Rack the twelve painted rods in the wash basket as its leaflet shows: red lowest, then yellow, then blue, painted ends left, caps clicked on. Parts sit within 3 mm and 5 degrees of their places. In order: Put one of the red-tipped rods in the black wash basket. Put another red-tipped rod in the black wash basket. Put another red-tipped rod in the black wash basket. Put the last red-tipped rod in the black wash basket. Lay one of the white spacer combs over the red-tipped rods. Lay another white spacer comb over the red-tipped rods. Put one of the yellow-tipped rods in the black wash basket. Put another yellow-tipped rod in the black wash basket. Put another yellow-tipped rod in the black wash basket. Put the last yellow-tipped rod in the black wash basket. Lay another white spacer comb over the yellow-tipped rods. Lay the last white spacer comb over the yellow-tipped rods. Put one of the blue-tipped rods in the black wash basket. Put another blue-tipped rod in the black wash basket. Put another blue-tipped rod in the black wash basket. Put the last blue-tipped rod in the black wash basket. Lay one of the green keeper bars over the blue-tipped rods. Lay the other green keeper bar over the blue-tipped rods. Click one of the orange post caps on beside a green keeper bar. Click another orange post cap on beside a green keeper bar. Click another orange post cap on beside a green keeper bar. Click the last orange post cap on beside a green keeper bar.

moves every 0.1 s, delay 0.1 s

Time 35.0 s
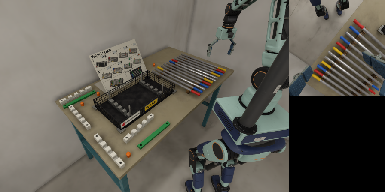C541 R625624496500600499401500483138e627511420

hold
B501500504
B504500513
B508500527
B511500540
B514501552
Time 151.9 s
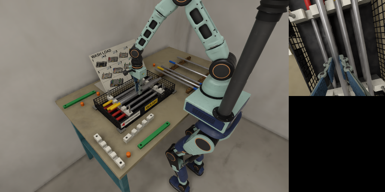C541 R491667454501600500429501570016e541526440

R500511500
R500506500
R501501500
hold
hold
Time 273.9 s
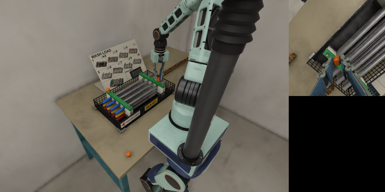C541 R525646466500600500404499473020e564519411

R510505500
hold
hold
hold
R500502500
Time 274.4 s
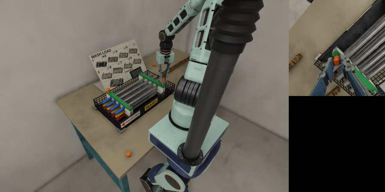C541 R531648465500600499404500473020e566519411

R500506500
R500510500
R500511500
R499510500
R500508500
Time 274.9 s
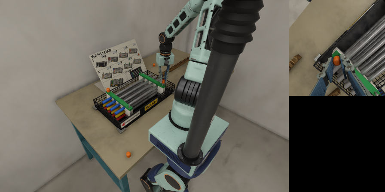C541 R531652465500600499404500473020e566521413

R500507500
R500507500
R500507500
R500508500
R500507500
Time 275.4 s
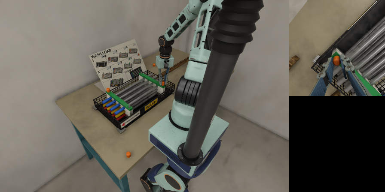C541 R531656465500600499404500473020e566522416

R500506500
hold
hold
R500502500
R500499500
hold
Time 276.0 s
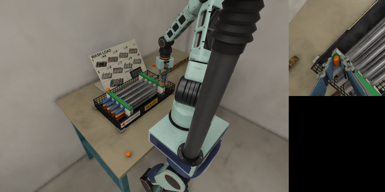C541 R531657465500600500404500473020e565523416

hold
hold
hold
R500499500500500500515
hold
hold
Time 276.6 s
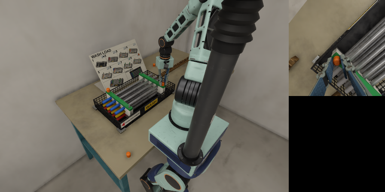C541 R531657465500600499404500473026e565523416

hold
R500497500
R500493500
R500487500
R500481500
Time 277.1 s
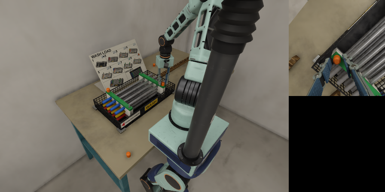C541 R531654465500600500404500473036e565522415

R500479500e503492487
R500484500
R500492500
R499497500
hold
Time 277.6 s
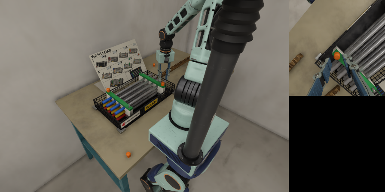C541 R531647465500600500404500473036e566518410

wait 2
B500497500
B500492500
B500485500
B500480500
B500475500
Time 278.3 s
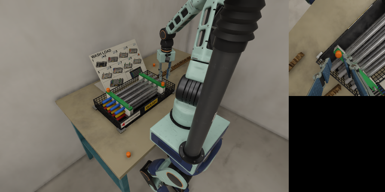C541 R533646468501600500404500473036e568518412

B501471500
B501468500
B500466500
B500465500
B500464500
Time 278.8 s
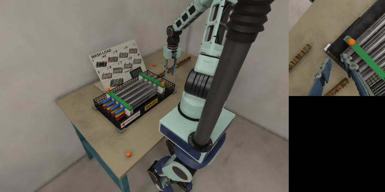C541 R545647479500600499404500473036e579518423

B501465500
B501467500
B500471500
B500475500
B500480500
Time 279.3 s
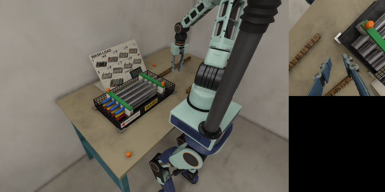C541 R557647492500600499404500473036e592518436

B500484500
B500490500
B500496500
hold
hold
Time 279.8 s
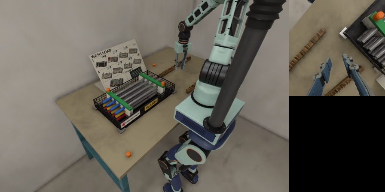C541 R563647497500600499404500473036e597518442

hold
hold
R495497495500498500508
R487493489500496500500
R476492478500495500500
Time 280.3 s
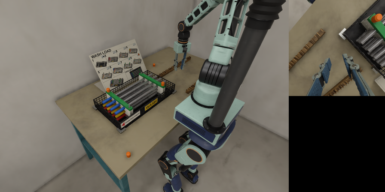C541 R561646496500600499404500471042e597518441

R465494468500495500500
R459496463500496500500
R459497462500497500500e482492488
R459498462499497500500
R459499462499497501500
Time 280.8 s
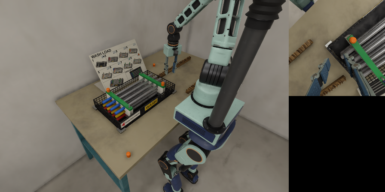C541 R542643478501600500407501464044e587512433

R458500462499497501500
R458500461499497501500
R459500460499497500500
R462500459500496500500e484500499
R464500457500495501500
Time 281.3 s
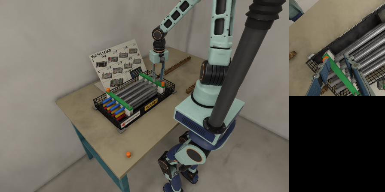C541 R520643457502600500409502459044e576510429

R466500455499496501500
R467500453499496501500
R470501453499496501500
R473501450499495501500
R475500449499495501500e480503499
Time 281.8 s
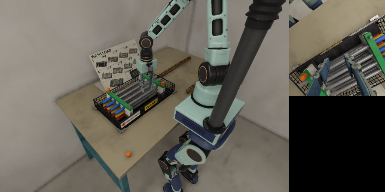C541 R503643431501600501412501452044e566511427

R478500449499496501500e480504499
R480500448499496500500
R482500446499496500500
R484500445499496500500
R487501446499496501500
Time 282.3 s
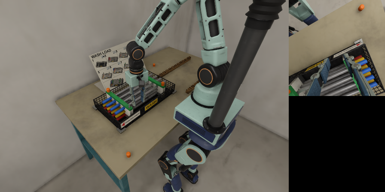C541 R493643403501600501417502445044e554512424

R488503445499496501500e473508492
R488506446499497500500
R487510446499496500500
R488516447499495501500
R489521450499495501500
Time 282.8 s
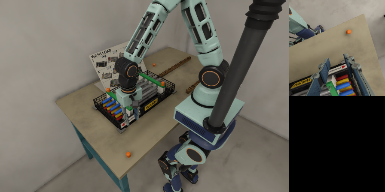C541 R486646373501600501421501439044e537517418

R490528455499495500500
R491536460499494500500e459528480
R493543471499494501500e463529481
R495546480499495501500e468529481
R498538490499496501500e478522486
